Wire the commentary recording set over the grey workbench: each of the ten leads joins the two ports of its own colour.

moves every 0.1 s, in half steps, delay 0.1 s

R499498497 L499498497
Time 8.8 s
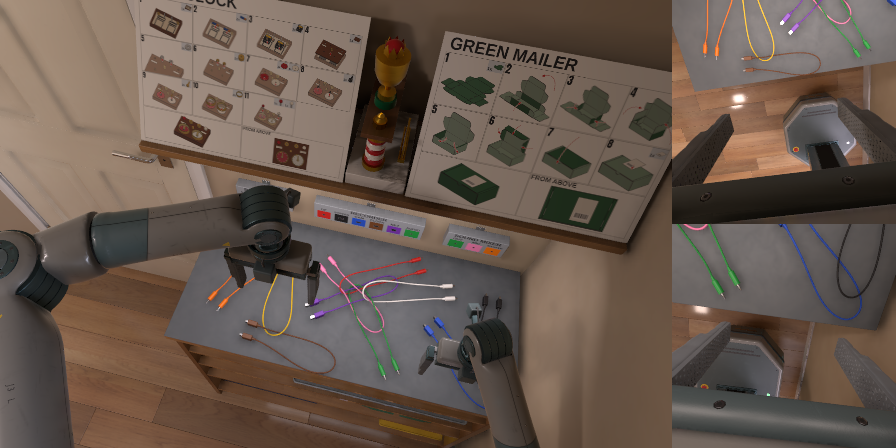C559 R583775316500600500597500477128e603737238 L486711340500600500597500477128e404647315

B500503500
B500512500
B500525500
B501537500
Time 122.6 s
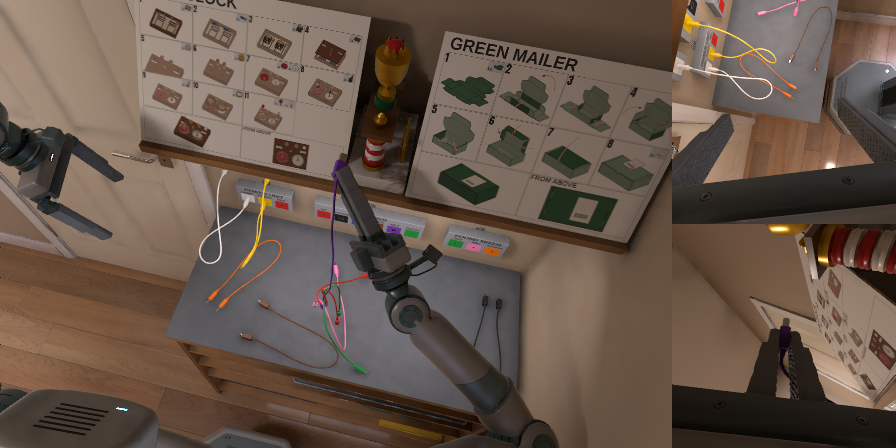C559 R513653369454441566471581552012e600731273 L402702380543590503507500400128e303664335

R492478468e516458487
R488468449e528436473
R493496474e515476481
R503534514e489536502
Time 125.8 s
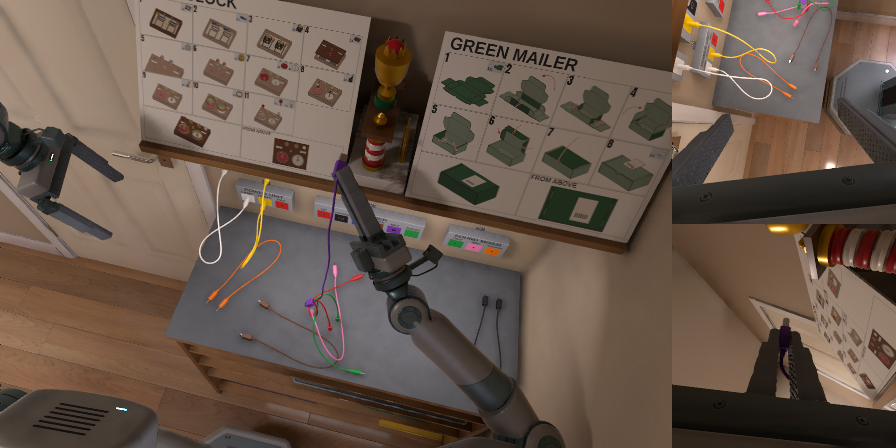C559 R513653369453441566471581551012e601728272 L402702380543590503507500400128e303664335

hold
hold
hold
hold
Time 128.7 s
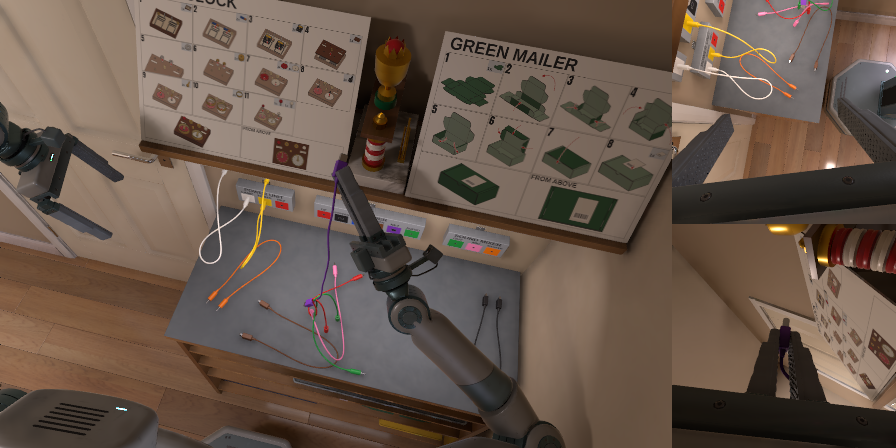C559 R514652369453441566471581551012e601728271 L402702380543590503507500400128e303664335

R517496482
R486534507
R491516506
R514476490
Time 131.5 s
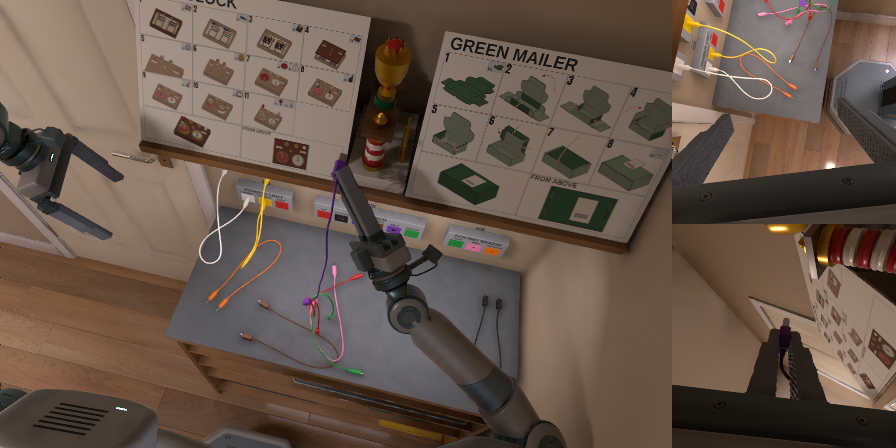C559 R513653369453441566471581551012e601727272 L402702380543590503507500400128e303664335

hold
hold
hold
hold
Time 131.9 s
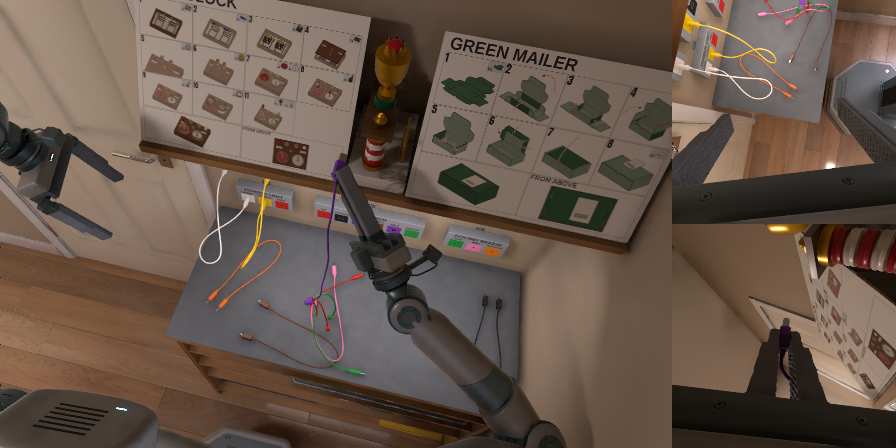C559 R513653369453441566471581551012e601727272 L402702380543590503507500400128e303664335

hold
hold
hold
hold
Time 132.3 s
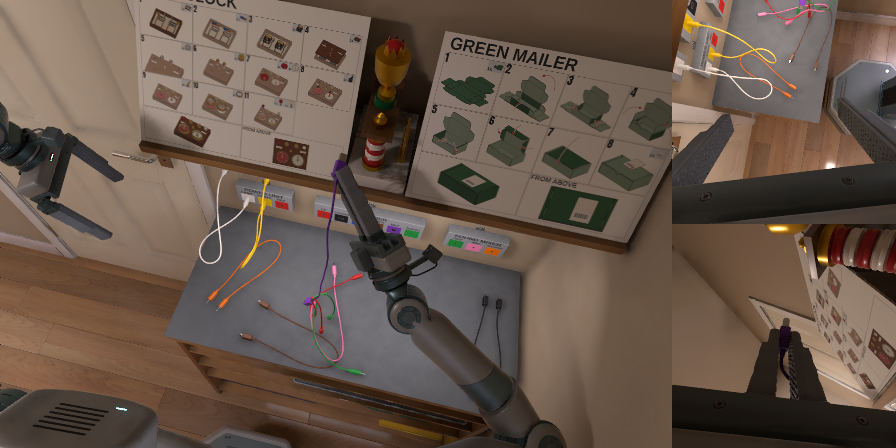C559 R513653369453441566471581551012e601727272 L402702380543590503507500400128e303664335

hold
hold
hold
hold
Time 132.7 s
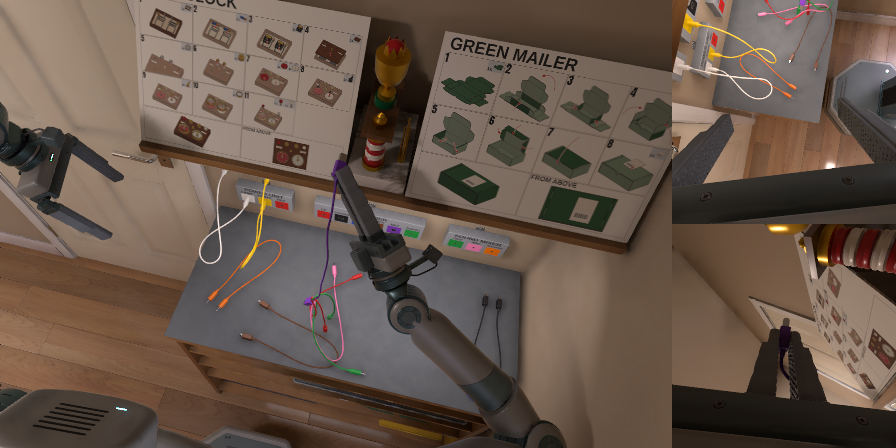C559 R513653369453441566471581551012e601727272 L402702380543590503507500400128e303664335

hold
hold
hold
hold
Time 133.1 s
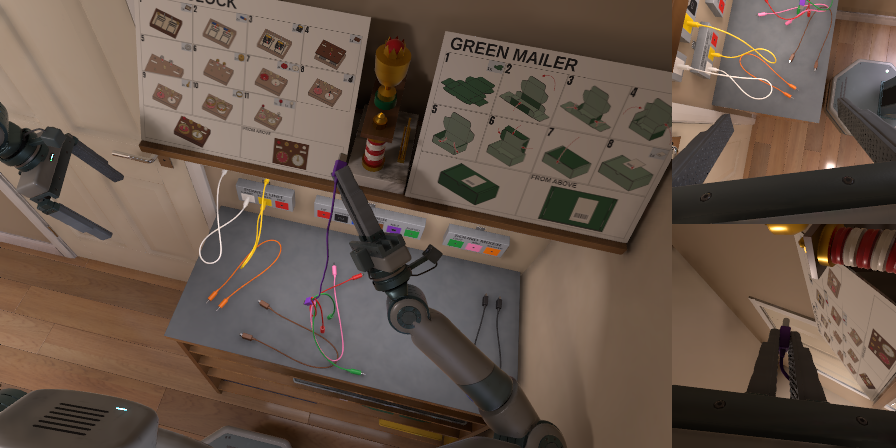C559 R513653369453441566471581551012e601727272 L402702380543590503507500400128e303664335

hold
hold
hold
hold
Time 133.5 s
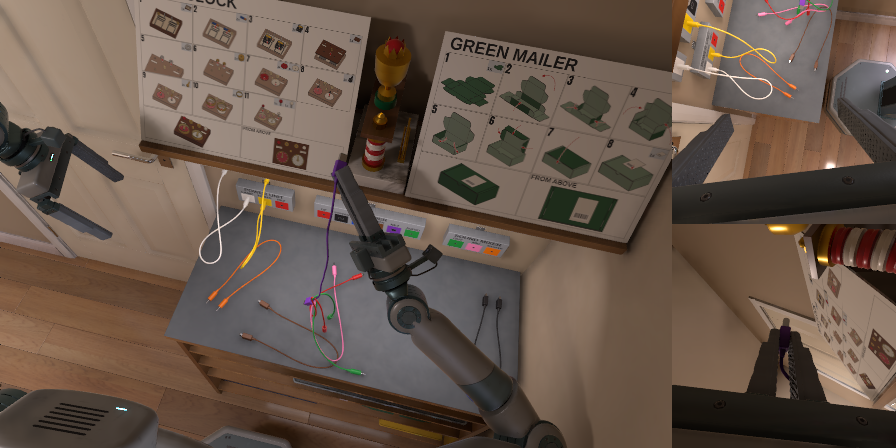C559 R513653369453441566471581551012e601727272 L402702380543590503507500400128e303664335

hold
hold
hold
L530522491502494504460
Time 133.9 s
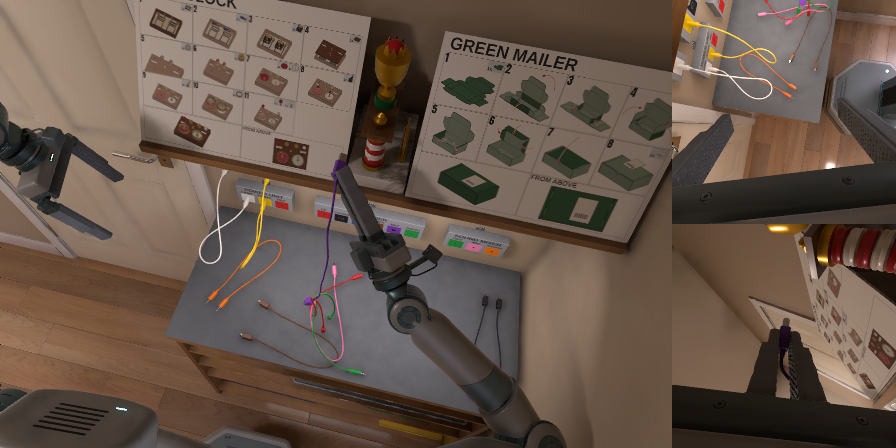C559 R513653369453441566471581551012e601727272 L402702380543590503507500400128e303664335

L561546485504490505460
L589568482504486508460
L602576489506484506460e561474556
L607578495506484506460e576470563
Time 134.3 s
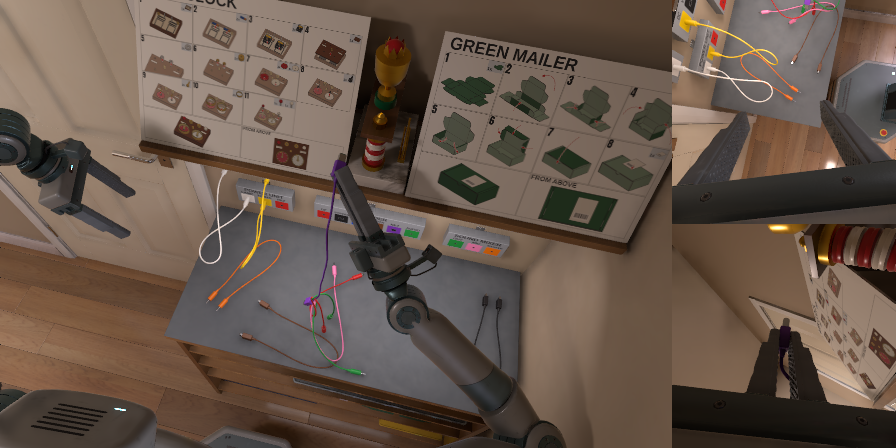C559 R513653369453441566471581551012e601727272 L412710378540592507513502401058e310661341

L608578500507486504482e589472569
L609578503507488504500e597480575
L608578508506488502500e605484573
L608580508507488500500e611492572
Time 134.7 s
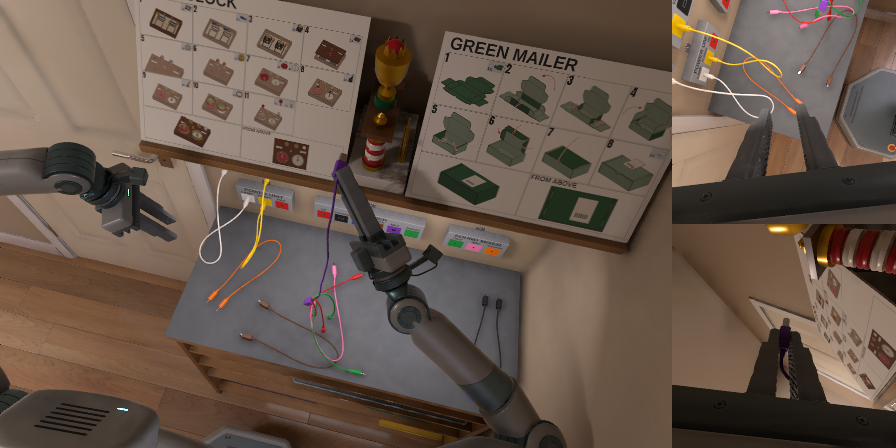C559 R513653369453441566471581551012e601727272 L431724379535593514522506403030e327656354

L607580509506490499500e617500569
L608580512506490499500
L606580514507492497500
L608580515508492496500
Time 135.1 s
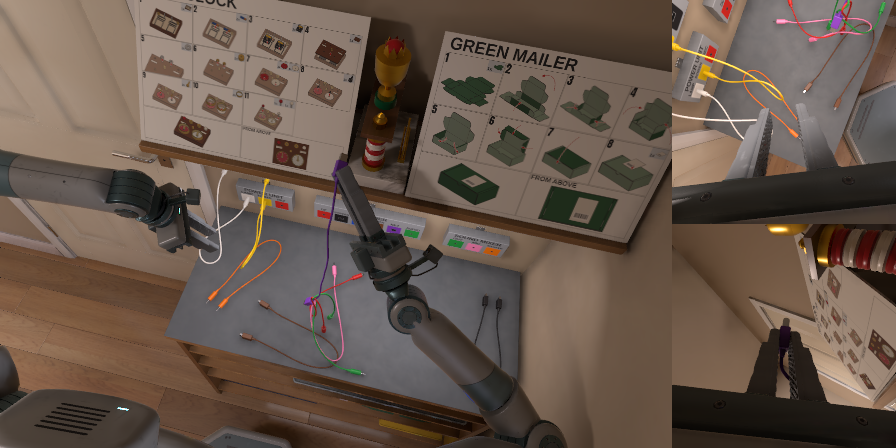C559 R513653369453441566471581551012e601727272 L450739381534592519528509404030e347657365

L608578515506492494500
L608580515506494494500e620548547
L607580516504494493500e617554540
L607580516504496493500
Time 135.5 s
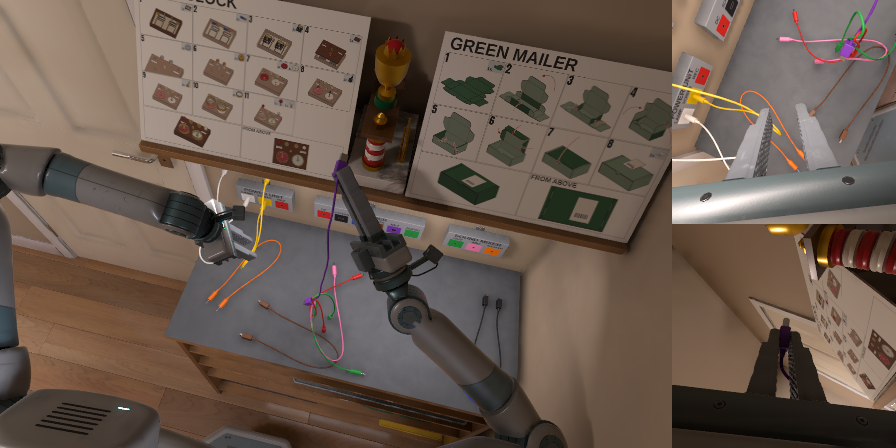C559 R513653369454441566471581551012e601727272 L469753384535591523532512406030e368664374

L606580518504496491500
L606580518504496491500
L605582520503496488500e594584517
L605582522503496488500e593586512
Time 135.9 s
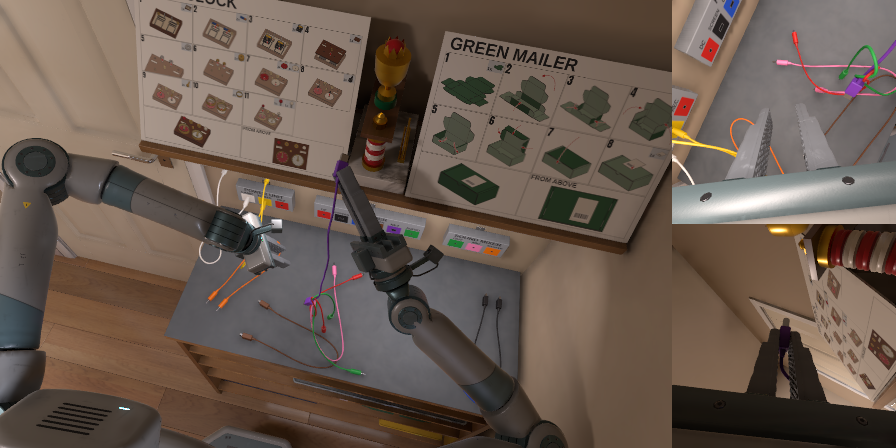C559 R513653369454441566471581551012e601727272 L488767386538589525535511407030e386677378

L605584522502496487500e585590506
L603584523500496486500e584594501
L601584525500498486500
L599586528500498486500
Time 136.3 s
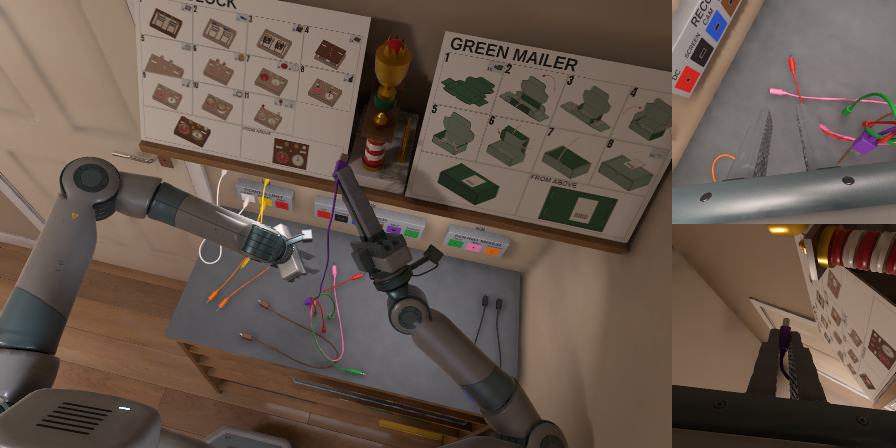C559 R514653369453441566471581551012e601727272 L507783390544586526537508408030e401692379

L595588530498498484500
L587590532497496483500
L574586533497496483500
L555570530499498487500e552574477
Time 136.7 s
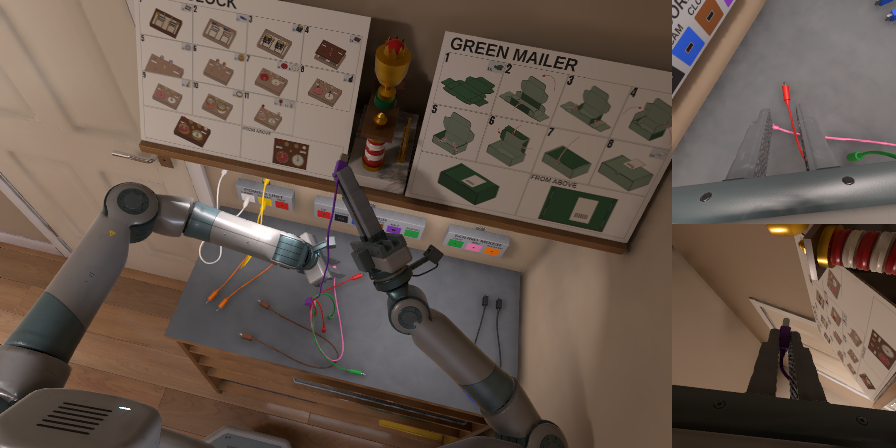C559 R514653369454441566471581551012e601727272 L524798395551582524539503408030e413710375

L535548523499498490500
L518524517
hold
L499500502
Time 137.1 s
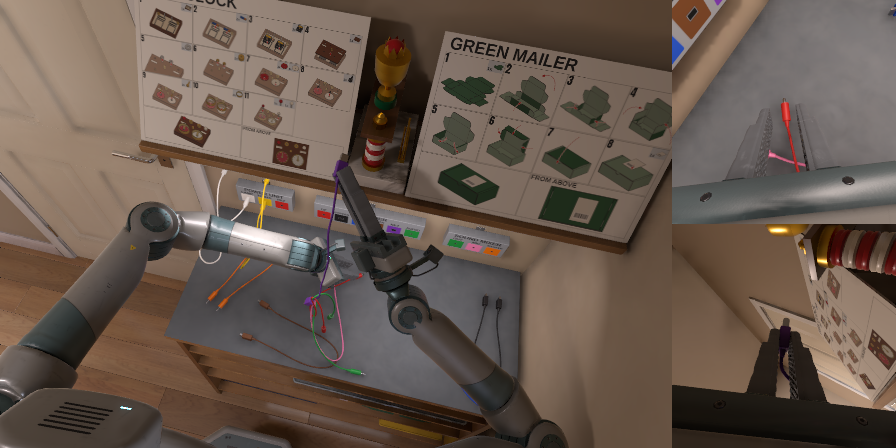C559 R514653369453441566471581551012e601727272 L531807399555580524540500408030e417716373

hold
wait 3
L496498499
hold
hold
